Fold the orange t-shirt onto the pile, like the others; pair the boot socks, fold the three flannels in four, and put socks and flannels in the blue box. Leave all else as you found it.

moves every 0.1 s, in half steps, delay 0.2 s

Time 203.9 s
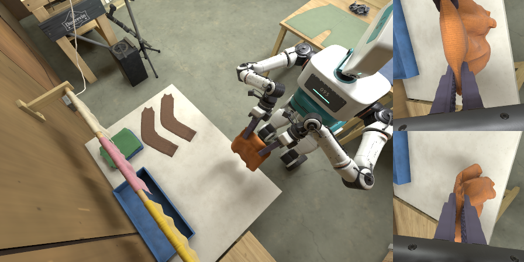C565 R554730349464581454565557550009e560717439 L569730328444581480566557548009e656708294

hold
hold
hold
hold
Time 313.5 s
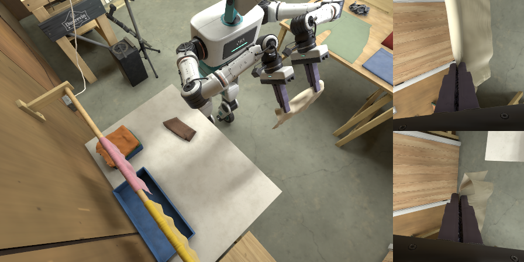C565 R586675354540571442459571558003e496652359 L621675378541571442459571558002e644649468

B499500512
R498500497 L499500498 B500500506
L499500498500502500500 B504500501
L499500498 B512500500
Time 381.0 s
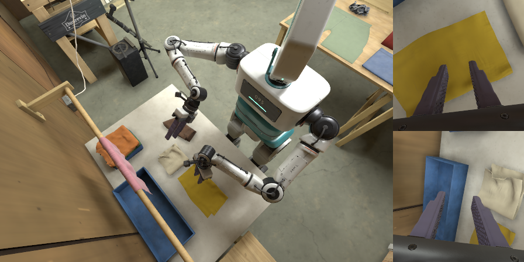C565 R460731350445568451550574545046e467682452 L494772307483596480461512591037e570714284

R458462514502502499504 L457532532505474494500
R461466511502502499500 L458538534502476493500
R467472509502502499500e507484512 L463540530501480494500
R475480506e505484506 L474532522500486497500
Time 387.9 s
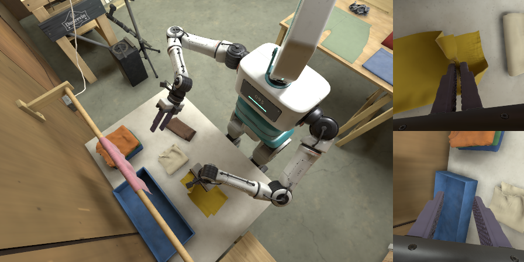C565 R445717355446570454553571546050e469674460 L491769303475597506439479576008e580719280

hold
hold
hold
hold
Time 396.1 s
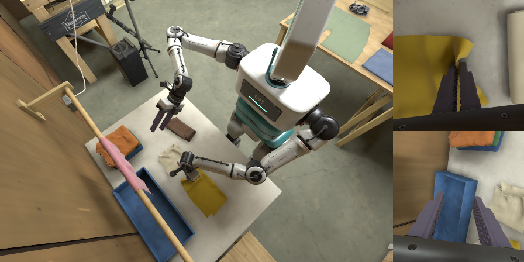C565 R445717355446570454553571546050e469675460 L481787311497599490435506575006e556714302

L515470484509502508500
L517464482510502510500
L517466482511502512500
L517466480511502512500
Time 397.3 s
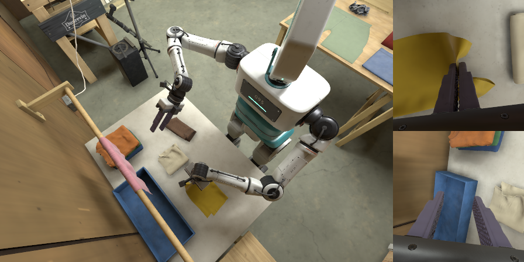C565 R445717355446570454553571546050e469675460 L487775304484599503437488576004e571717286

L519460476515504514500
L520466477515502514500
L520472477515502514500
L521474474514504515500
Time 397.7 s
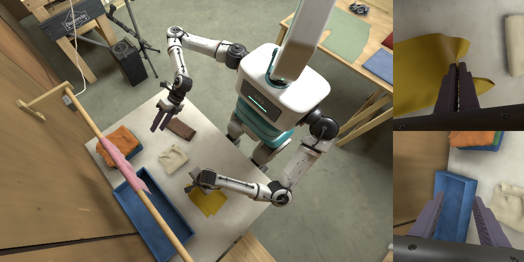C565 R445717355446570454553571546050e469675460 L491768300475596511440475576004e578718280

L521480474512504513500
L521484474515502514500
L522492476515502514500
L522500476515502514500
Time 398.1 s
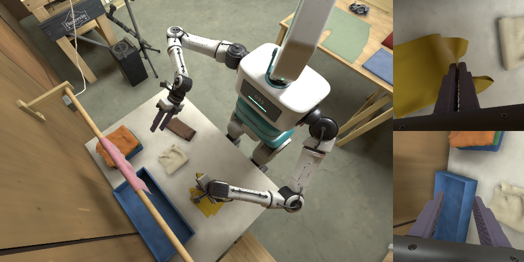C565 R445717355446570454553571546050e469675460 L495763295467592520444463574003e590719275

L521508474514502515500
L521512474512504513500e550506493
L521518474514504512500
L521522474515502514500
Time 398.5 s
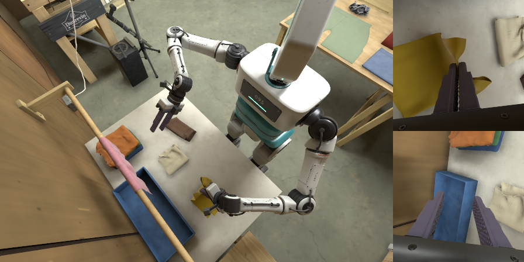C565 R445717355446570454553571546050e469675460 L499763290457585531450449570003e601722273

L521524474514502515500
L522528476514502515500
L522532476512502513500
L520532477514502512500
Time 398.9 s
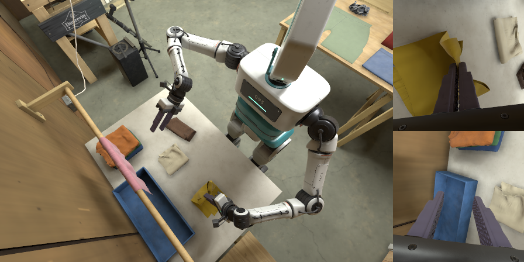C565 R445717355446570454553571546050e469675460 L504767284450576541458437566003e611724273

L519534478514502512500
L519536478512502513500
L516534481511502512500
L514530485509502508500
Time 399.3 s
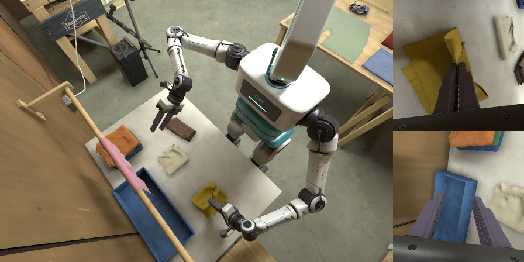C565 R445717355446570454553571546050e469675460 L509775279443565550467426558003e616727276

L509520488505502506500
L507514492502502503500
hold
hold
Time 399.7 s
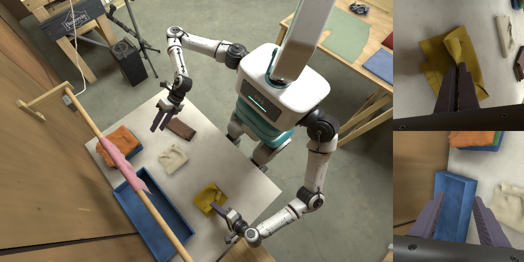C565 R445717355446570454553571546050e469675460 L512781275440558554472421554003e616730278

L500500500
hold
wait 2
L500498500504500502500
L500496500508500507500
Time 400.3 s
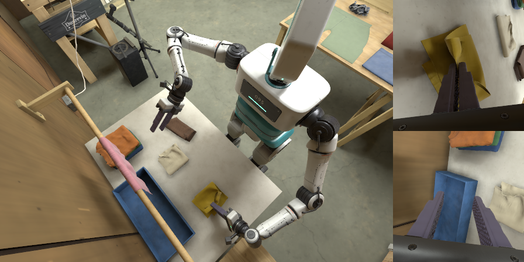C565 R445717355446570454553571546050e469675460 L512781275440558555473421554003e615730278

L500490500513502510500
L501488502515504514500
L498486501518504517500
L498488501519504516500
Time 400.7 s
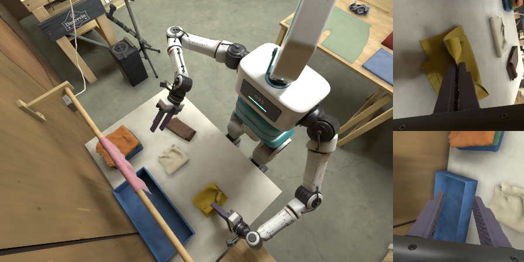C565 R445717355446570454553571546050e469675460 L512780275437551559478416549003e614731279

L500490500518504514500
L501490502514502512500
L501492502509502508500
L500496500506502505500
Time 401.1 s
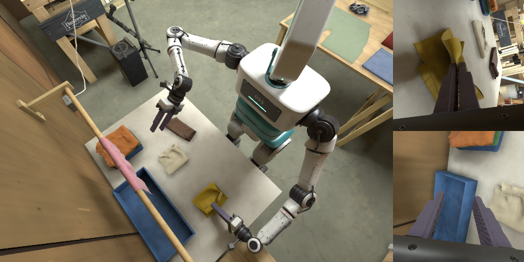C565 R445717355446570454553571546050e469675460 L512777275434535567489408537003e609731280

hold
hold
hold
hold
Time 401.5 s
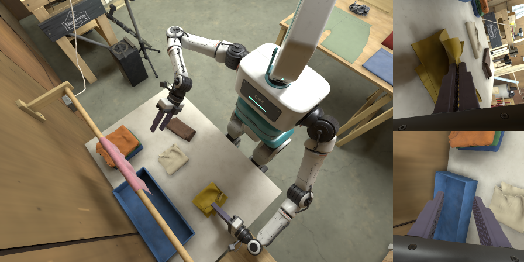C565 R445717355446570454553571546050e469675460 L512776275434530569493406534003e606731281

L500500500500500500514
hold
L500498500
hold
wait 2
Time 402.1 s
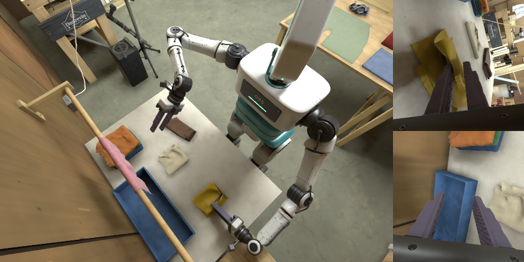C565 R445717355446570454553571546050e469675460 L512776275434530569493406534017e606731280

hold
hold
L500498500
L502498499
L504498495
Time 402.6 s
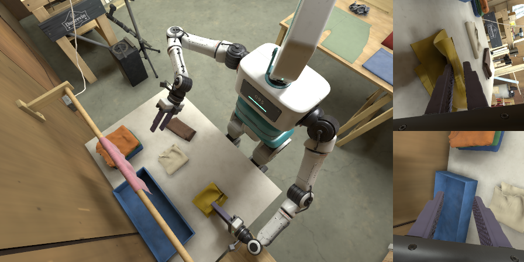C565 R445717355446570454553571546050e469675460 L512776275434530569493406534017e606731280

L508500491
L510500487
L514500485
L516498481
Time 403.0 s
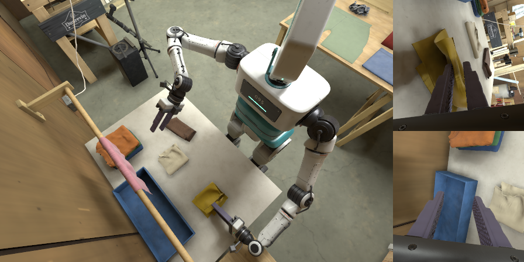C565 R445717355446570454553571546050e469675460 L513776274434530569493406534017e606731280

L517498480
L519498478
L519500478
L519500478
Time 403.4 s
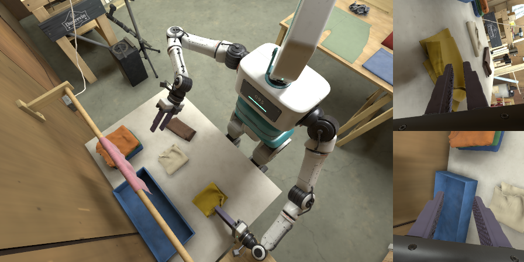C565 R445717355446570454553571546050e469675460 L517776270434530569493406534017e606729279

L516498478
L516498481
L515500484
L512500486
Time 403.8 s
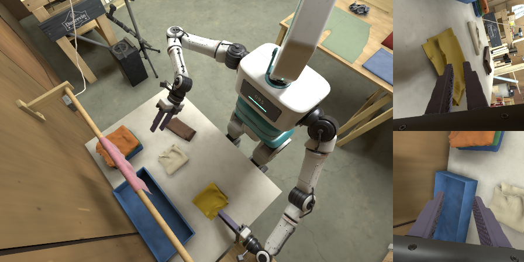C565 R445717355446570454553571546050e469675460 L521775266434530569493406534017e605727277

hold
L502500499
hold
hold
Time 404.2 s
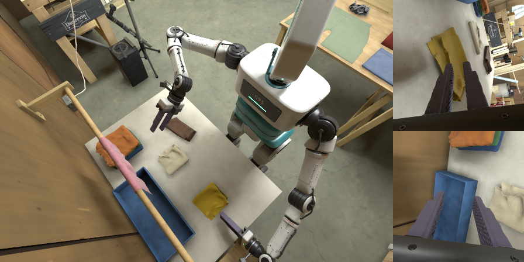C565 R445717355446570454553571546050e469675460 L523775263434530569493406534017e604725275

L498492501496498498500
L495482504490498497504
R500500500 L493468508484496495500e569506499
L491456512477494492500
L489458516474494492507
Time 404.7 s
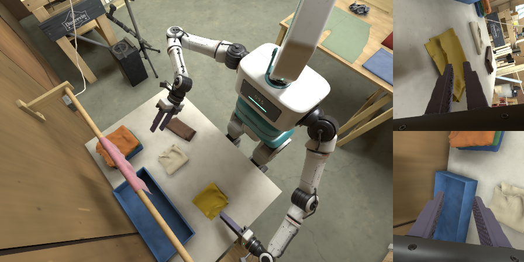C565 R445717355446570454553571546050e469675460 L523774263433532567491407536017e609727276

L486468518471494491500
L484482519471490491500
L483492520471486491500
L483498520472486493500
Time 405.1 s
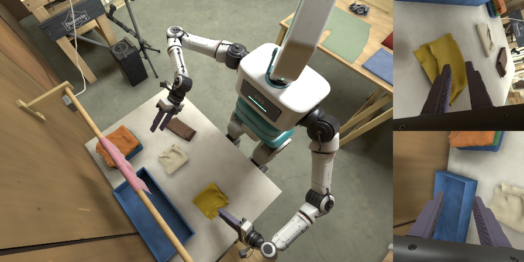C565 R445717355446570454553571546050e469675460 L521766266433548557484416551024e624725275

L483498520472484493500
L484502522471484491504
L484500522471484491500
L482502523472484493505
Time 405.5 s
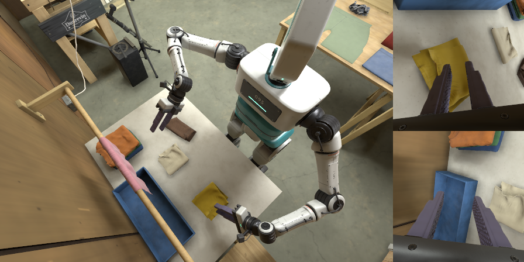C565 R445717355446570454553571546050e469675460 L517765270432563538473430566024e632723274

L481502522472484493500
L481504522471484491500
L481504522471484491500
L480506523473482490503
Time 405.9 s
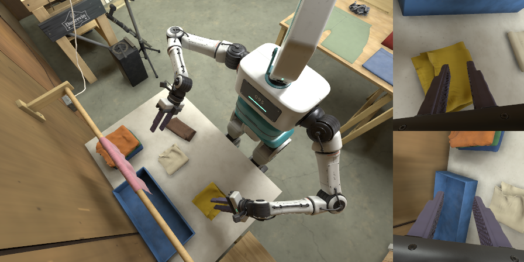C565 R445717355446570454553571546050e469675460 L513765276434574512459450576029e632723274

L478506521471482491500
L478504521471484491500
L480506523471484491500
L478510524471484491500
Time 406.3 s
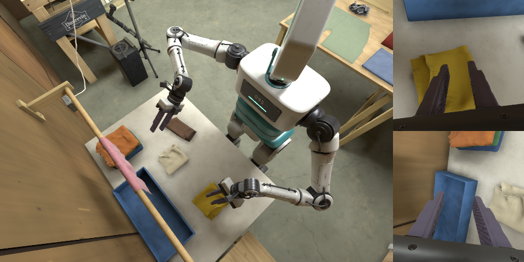C565 R445717355446570454553571546050e469675460 L508766281439578487446471579032e622730278

L477514522468486491500
L476522521468492491500
L473536518474498492500
L475540514480500493500
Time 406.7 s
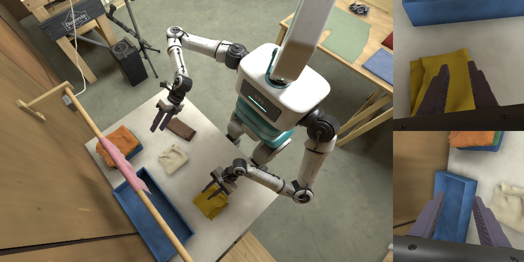C565 R445717355446570454553571546050e469675460 L504768286446577467437489577032e607736286

L483528510486500495500
L492514506492500499500
hold
L500502500
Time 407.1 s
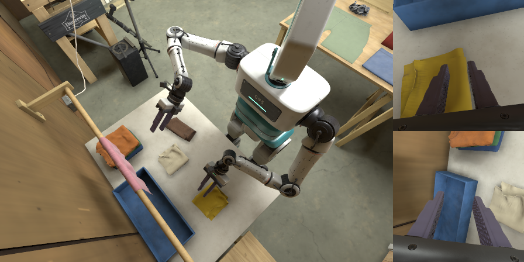C565 R445717355446570454553571546050e469675460 L498776289452572451435508575032e599739292

hold
hold
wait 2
L500502497
hold
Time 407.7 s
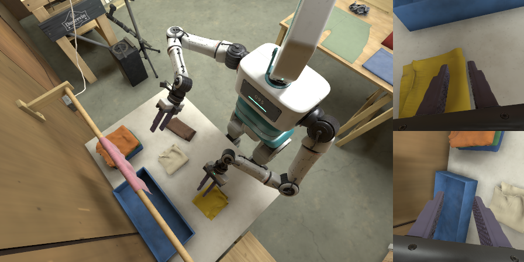C565 R445717355446570454553571546050e469675460 L498776290451571450435509575032e598740293

hold
hold
L500504500
L500508500502500499504
L501516502
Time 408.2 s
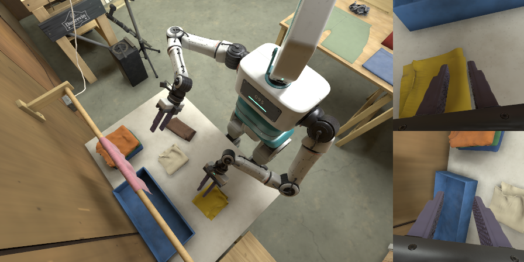C565 R445717355446570454553571546050e469675460 L498776289451571450435509575032e599740293

L501524502500500500505e504500499
L501526502
L502520499
L501514502
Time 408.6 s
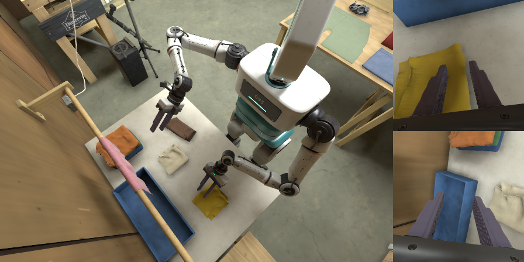C565 R445717355446570454553571546050e469675460 L498781289452572450435509575037e599740293

L501510502
hold
hold
hold
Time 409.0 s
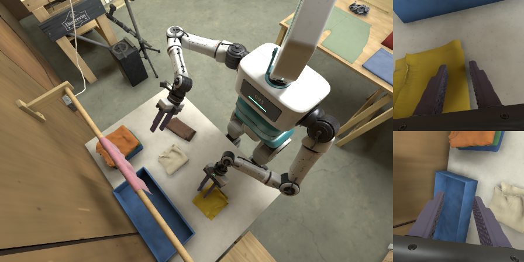C565 R445717355446570454553571546050e469675460 L498783289452572450435509575037e600740294

L499500498
L499502498500502500500
L499504498
L500504500
L500506500
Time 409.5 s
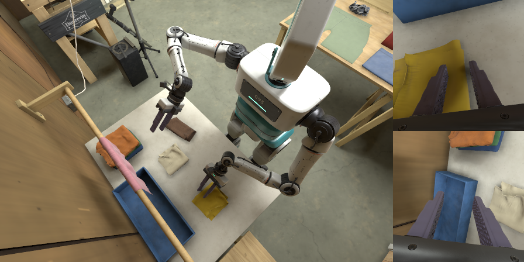C565 R445717355446570454553571546050e469675460 L498784289451572450435509576037e600740293

hold
L500504500
L500504500
L500504500
